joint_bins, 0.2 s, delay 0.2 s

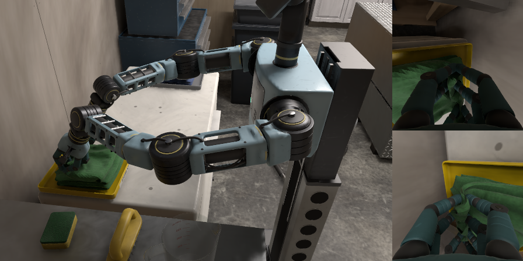R joints 79 6 -79 52 -122 63 51, 697 -16 97, 52 14 -84, -86 10 -51, 2, tips 19 1 129, 19 20 130, -19 11 132, -19 -7 132. L joints 82 17 -85 57 -115 62 37, 702 100 93, 50 -8 -86, 86 -10 50, 0, tips 18 2 131, 19 -7 132, -19 -19 129, -19 -3 130. Torso joints 695. Base. Camera 271 825 764, 3 -81 -59, -100 -4 1

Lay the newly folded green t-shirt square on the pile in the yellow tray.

127 128 128 128 128 127 127 0 128 128 128 128 128 128 128 128 128 128 128 128 127 127 128 127 128 127 128 0 128 128 128 128 128 128 128 128 128 128 128 128 128 128 128 128
